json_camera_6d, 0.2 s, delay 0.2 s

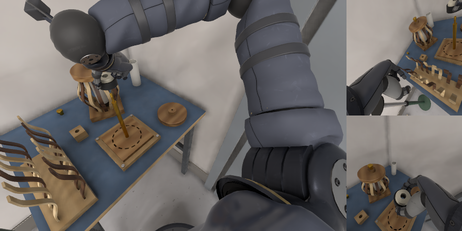R -195 -107 445, -43 46 78, 40 -67 62, 49, tips 16 13 125, 24 77 126, 6 78 125, -10 43 56, -22 42 51. L -437 75 283, 0 68 74, 33 70 -64, 11, tips 15 -29 124, 15 -65 125, 6 -44 74, -10 -40 66, -22 -39 60. Base. Camera 570, 0 -68 -73
{"right": {"position": [-0.195, -0.107, 0.445], "rotation": [-0.807, -0.580, -0.107, 0.403, -0.675, 0.619], "gripper": 0.049, "thumb": [0.016, 0.013, 0.125], "index": [0.024, 0.077, 0.126], "middle": [0.006, 0.078, 0.125], "ring": [-0.010, 0.043, 0.056], "little": [-0.022, 0.042, 0.051]}, "left": {"position": [-0.437, 0.075, 0.283], "rotation": [0.945, -0.239, 0.223, 0.327, 0.696, -0.640], "gripper": 0.011, "thumb": [0.015, -0.029, 0.124], "index": [0.015, -0.065, 0.125], "middle": [0.006, -0.044, 0.074], "ring": [-0.010, -0.040, 0.066], "little": [-0.022, -0.039, 0.060]}, "base": [0.000, 0.000, 0.000]}

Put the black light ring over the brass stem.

{"right": {"position": [-0.196, -0.091, 0.457], "rotation": [-0.810, -0.576, -0.108, 0.397, -0.675, 0.622], "gripper": 0.035, "thumb": [0.017, 0.022, 0.124], "index": [0.024, 0.072, 0.124], "middle": [0.006, 0.075, 0.125], "ring": [-0.011, 0.043, 0.056], "little": [-0.021, 0.041, 0.051]}, "left": {"position": [-0.437, 0.075, 0.284], "rotation": [0.945, -0.239, 0.223, 0.327, 0.696, -0.640], "gripper": 0.011, "thumb": [0.015, -0.029, 0.124], "index": [0.015, -0.066, 0.125], "middle": [0.006, -0.044, 0.074], "ring": [-0.010, -0.040, 0.066], "little": [-0.021, -0.039, 0.060]}, "base": [0.000, 0.000, 0.000]}
